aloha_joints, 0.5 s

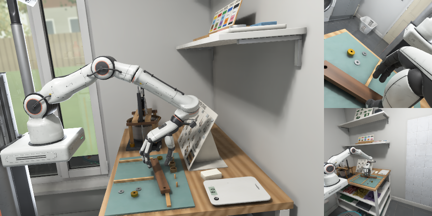R joints 6 60 65 -53 123 125, 581 -121 80, -13 -2 -99, -98 -14 14, 56, tips 21 28 176, 33 105 178, 9 105 177, -14 57 94, -30 55 84. Torso joints 586. Base. Camera 589 -1141 554, 3 98 -21, 100 -5 -8
[0.111, 1.042, 1.129, -0.926, 2.149, 2.183, 0.41, 0.021, 0.028, 0.176, 0.033, 0.105, 0.178, 0.009, 0.105, 0.177, -0.014, 0.057, 0.094, -0.030, 0.055, 0.084, 0.586, 0.000, 0.000, 0.000]

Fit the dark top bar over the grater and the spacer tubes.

[0.111, 1.079, 1.119, -0.901, 2.107, 2.212, 0.37, 0.021, 0.030, 0.176, 0.033, 0.104, 0.178, 0.008, 0.105, 0.177, -0.015, 0.057, 0.094, -0.029, 0.055, 0.084, 0.586, 0.000, 0.000, 0.000]
